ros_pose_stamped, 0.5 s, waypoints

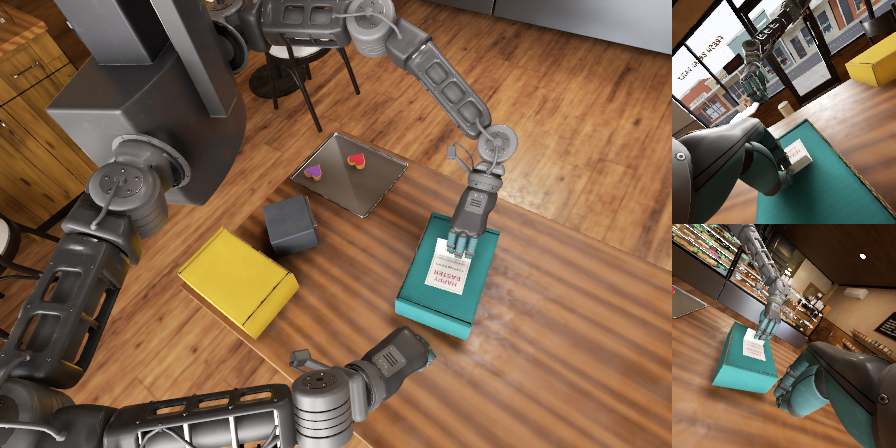R 487 -363 167, 19 19 -96, 64 72 27, 0, tips 14 42 123, 22 51 126, 4 50 125, -12 51 122. L 569 -108 104, -7 -23 -97, 26 93 -24, 0, tips 15 -40 123, 21 -53 124, 5 -52 124, -12 -51 121. Base. Camera 497 -547 839, -22 53 -82, 97 18 -14
right_pose: {position: {x: 0.4870, y: -0.3626, z: 0.1670}, orientation: {x: 0.354, y: 0.925, z: 0.125, w: 0.052}}
right_gripper: {position: 0.0000}
right_thumb: {thumb_x: 0.0141, thumb_y: 0.0418, thumb_z: 0.1234}
right_index: {index_x: 0.0217, index_y: 0.0509, index_z: 0.1255}
right_middle: {middle_x: 0.0044, middle_y: 0.0498, middle_z: 0.1248}
right_ring: {ring_x: -0.0125, ring_y: 0.0511, ring_z: 0.1220}
left_pose: {position: {x: 0.5690, y: -0.1083, z: 0.1037}, orientation: {x: -0.135, y: -0.983, z: 0.120, w: 0.017}}
left_gripper: {position: 0.0000}
left_thumb: {thumb_x: 0.0152, thumb_y: -0.0404, thumb_z: 0.1231}
left_index: {index_x: 0.0209, index_y: -0.0528, index_z: 0.1244}
left_middle: {middle_x: 0.0045, middle_y: -0.0524, middle_z: 0.1237}
left_ring: {ring_x: -0.0122, ring_y: -0.0514, ring_z: 0.1209}
base: {forward: 0.0000, left: 0.0000, turn_left: 0.000}

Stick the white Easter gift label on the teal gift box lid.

right_pose: {position: {x: 0.4873, y: -0.3627, z: 0.1672}, orientation: {x: 0.354, y: 0.925, z: 0.125, w: 0.052}}
right_thumb: {thumb_x: 0.0141, thumb_y: 0.0436, thumb_z: 0.1224}
right_index: {index_x: 0.0216, index_y: 0.0486, index_z: 0.1246}
right_middle: {middle_x: 0.0045, middle_y: 0.0488, middle_z: 0.1243}
left_pose: {position: {x: 0.5726, y: -0.0938, z: 0.0991}, orientation: {x: -0.136, y: -0.990, z: -0.046, w: -0.007}}
left_gripper: {position: 0.0281}
left_thumb: {thumb_x: 0.0153, thumb_y: -0.0180, thumb_z: 0.1233}
left_index: {index_x: 0.0210, index_y: -0.0714, index_z: 0.1246}
left_middle: {middle_x: 0.0045, middle_y: -0.0689, middle_z: 0.1238}
left_ring: {ring_x: -0.0122, ring_y: -0.0687, ring_z: 0.1209}
